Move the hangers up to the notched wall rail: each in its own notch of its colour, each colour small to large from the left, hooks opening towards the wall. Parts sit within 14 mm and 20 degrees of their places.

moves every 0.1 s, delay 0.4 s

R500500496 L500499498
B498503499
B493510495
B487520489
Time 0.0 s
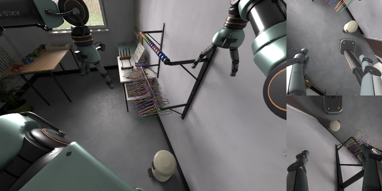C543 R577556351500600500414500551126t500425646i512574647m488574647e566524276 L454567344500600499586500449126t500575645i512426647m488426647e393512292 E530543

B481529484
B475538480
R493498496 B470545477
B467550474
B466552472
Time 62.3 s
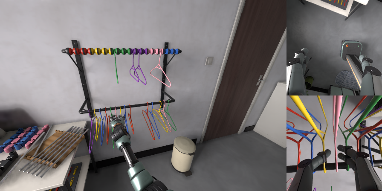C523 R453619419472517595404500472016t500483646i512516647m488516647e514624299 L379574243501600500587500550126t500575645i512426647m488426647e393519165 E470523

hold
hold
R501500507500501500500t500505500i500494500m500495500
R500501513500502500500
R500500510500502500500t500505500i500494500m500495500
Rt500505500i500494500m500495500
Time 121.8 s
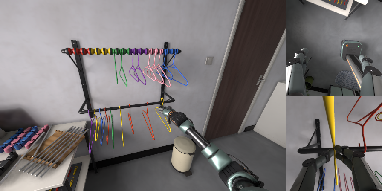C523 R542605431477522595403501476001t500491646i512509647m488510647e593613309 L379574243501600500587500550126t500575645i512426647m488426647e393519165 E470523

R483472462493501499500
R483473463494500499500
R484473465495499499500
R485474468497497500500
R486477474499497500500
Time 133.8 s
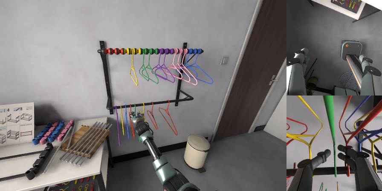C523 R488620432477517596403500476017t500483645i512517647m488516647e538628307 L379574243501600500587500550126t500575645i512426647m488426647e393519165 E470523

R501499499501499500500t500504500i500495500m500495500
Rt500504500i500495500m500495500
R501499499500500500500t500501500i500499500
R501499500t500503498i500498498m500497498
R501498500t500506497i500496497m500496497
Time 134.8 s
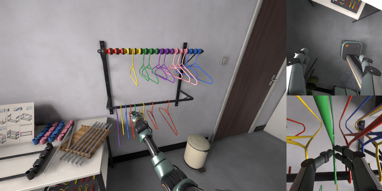C523 R487621436476517596403500476002t500489645i512508646m488508646e536626310 L379574243501600500587500550126t500575645i512426647m488426647e393519165 E470523

R506483475
R509482470498500501500
R512479467496499500500
R516474464495499499500
R519469461494499498500
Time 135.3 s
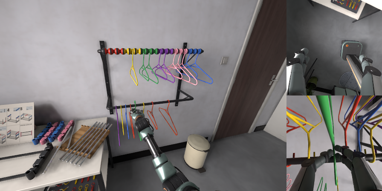C523 R489610429477516596403499477001t500490645i512508646m488508647e537628308 L379574243501600500587500550126t500575645i512426647m488426647e393519165 E470523

R522465461493499498500
R523464463493499499500
R524463465493499499500
R524462468494499498500
R525460471495499498500
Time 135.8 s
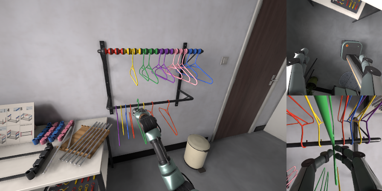C523 R496597409475525594403498475001t500490645i512508646m488508647e543632302 L379574243501600500587500550126t500575645i512426647m488426647e393519165 E470523

R527458474495500499500
R529455479
R531454486
R532454496501501500500
R532455504502501501500
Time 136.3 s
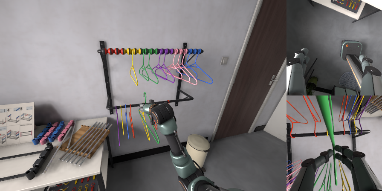C523 R508577391474536590404499473001t500490645i512508646m488508647e554626313 L379574243501600500587500550126t500575645i512426647m488426647e393519165 E470523

R531455513503501501500
R527458520504501501500
R521460527505501501500
R515459533505501501500
R506461535505500502500
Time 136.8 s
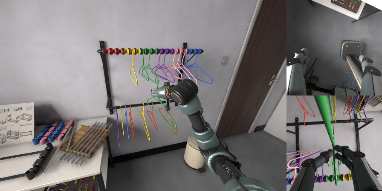C523 R525553388476536590403498475001t500490645i512508646m488508647e578601327 L379574243501600500587500550126t500575645i512426647m488426647e393519165 E470523

R498462536506500502500
R492461537506501501500
R489463537506501501500
R488466539506501502500
R489471539505501502500
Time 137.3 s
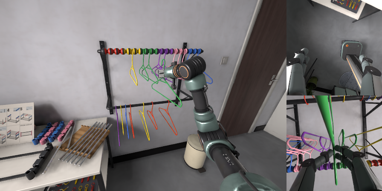C523 R533531405475528593403498475001t500490645i512508646m488508647e576588334 L379574243501600500587500550126t500575645i512426647m488426647e393519165 E470523

R491477535504501501500
R493484528504502500500
R497492516
hold
hold
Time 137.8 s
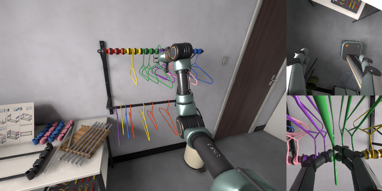C523 R527513427475519595403497475001t500490645i512508646m488508647e553576341 L379574243500600500587500550126t500575645i512426647m488426647e393519165 E470523

hold
R501499499
hold
R499499506
R496499518498500501500
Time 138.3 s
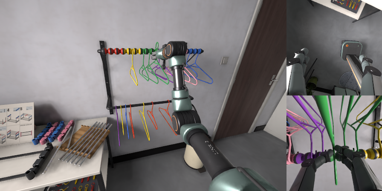C523 R526510433477516596403498477001t500490645i512508646m488508647e548571341 L379574243501600500587500550126t500575645i512426647m488426647e393519165 E470523

R494501522
R495504518498500500500
R498510512
R499514508
R500518505i500496499
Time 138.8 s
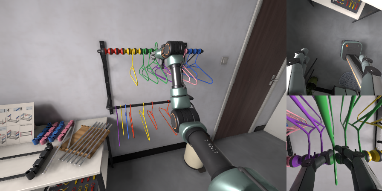C523 R525510437477518596403497477001t500490645i512508646m488508647e546568342 L379574243501600500587500550126t500575645i512426647m488426647e393519165 E470523

R500516503
R500510502
hold
hold
hold
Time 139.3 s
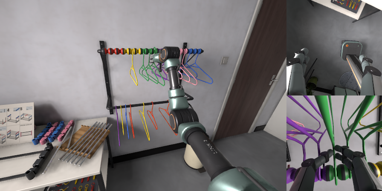C523 R523518444477519595403497477001t500490645i512508647m488508647e545569341 L379574243501600500587500550126t500575645i512426647m488426647e393519165 E470523

hold
hold
hold
hold
R500499498t500503499i500498499m500498499
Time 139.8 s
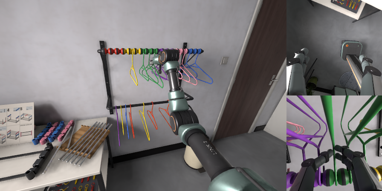C523 R523519444477519595403497477001t500490645i512508647m488508647e546571341 L379574243501600500587500550126t500575645i512426647m488426647e393519165 E470523

Rt500499500i500499500m500499500
R501499498t500498500i500502500m500502500
Rt500497500i500503500m500503500
Rt500497500i500504500m500504500
Rt500496500i500507500m500507500
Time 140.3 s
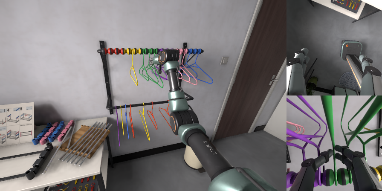C523 R522519444477519595403497477002t500489645i512509647m488508647e546571341 L379574243501600500587500550126t500575645i512426647m488426647e393519165 E470523

Ri500505500
Rt500498500
hold
Rt500499500
hold
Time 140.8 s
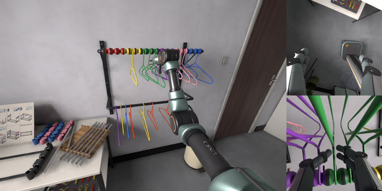C523 R522519444477519595403497477012t500485646i512514647m488514647e546571341 L379574243501600500587500550126t500575645i512426647m488426647e393519165 E470523

hold
hold
hold
R503497491
R505496483
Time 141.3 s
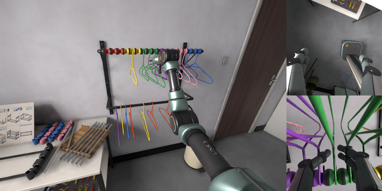C523 R522519444477519595403497477016t500483646i512516647m488517647e546571341 L379574243501600500587500550126t500575645i512426647m488426647e393519165 E470523

R507494475
R508493469
R505496465
R500501462
R493508460499501500500
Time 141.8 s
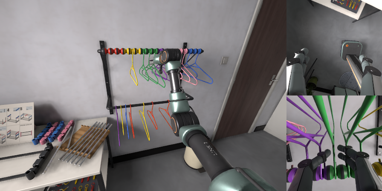C523 R523519441477519595403497477016t500483646i512516647m488517647e547573341 L379574243501600500587500550126t500575645i512426647m488426647e393519165 E470523

R487515456
R484521457
R483526459500500500500
R483533465500501500500
R483539472500501500500
